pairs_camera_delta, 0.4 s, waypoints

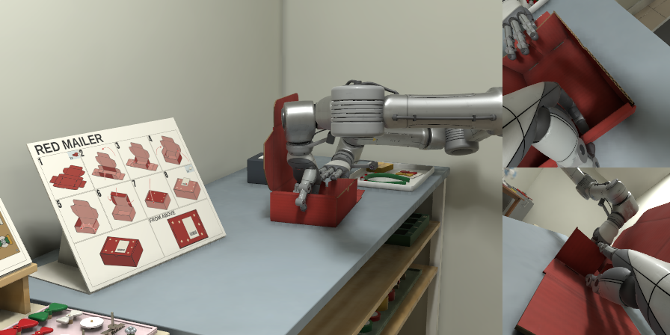R 227 97 2010, -23 92 -31, -33 -37 -87, 61, tips 26 88 116, 38 161 95, 6 170 106, -25 161 99. L 131 108 1745, -15 96 -22, -33 -26 -91, 5, tips 17 -32 121, 20 -59 118, 7 -47 76, -11 -44 67. Camera 1259, 0 -98 -21

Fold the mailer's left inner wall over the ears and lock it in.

R: position x=+2 y=+9 z=+3 rotation rx=+1.5 ry=+0.3 rz=-1.8 grip=-1 thumb thumb_x=+0 thumb_y=+0 thumb_z=+0 index index_x=+1 index_y=-1 index_z=-1 middle middle_x=+0 middle_y=+0 middle_z=-1 ring ring_x=+0 ring_y=-14 ring_z=+15 | L: position x=-1 y=-1 z=-2 rotation rx=-0.1 ry=+0.0 rz=-0.1 grip=-5 thumb thumb_x=+0 thumb_y=-22 thumb_z=-6 index index_x=+2 index_y=+13 index_z=-4 middle middle_x=+0 middle_y=+0 middle_z=-5 ring ring_x=+0 ring_y=-1 ring_z=-5
